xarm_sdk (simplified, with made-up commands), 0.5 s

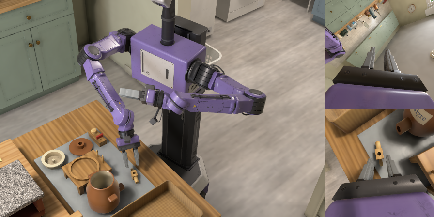R 517 165 68, 29 44 -85, 83 -55 0, 37. L 523 140 463, 47 -88 8, 56 37 74, 28. Base. Camera 1444 995 1498, -60 -44 -66, -60 80 2
right.set_servo_cartesian([516.8, 165.1, 68.2, -179.8, -32.1, 56.2])
right.set_gripper_position(338)
left.set_servo_cartesian([522.7, 140.4, 462.6, 84.0, 41.8, 24.2])
left.set_gripper_position(255)
base.move(0.0, 0.0, 0.0)

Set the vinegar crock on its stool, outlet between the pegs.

right.set_servo_cartesian([516.9, 165.1, 68.1, -179.8, -32.1, 56.2])
left.set_servo_cartesian([559.8, 141.6, 474.1, 65.3, 65.3, 12.2])
base.move(-0.1, 0.0, 0.0)
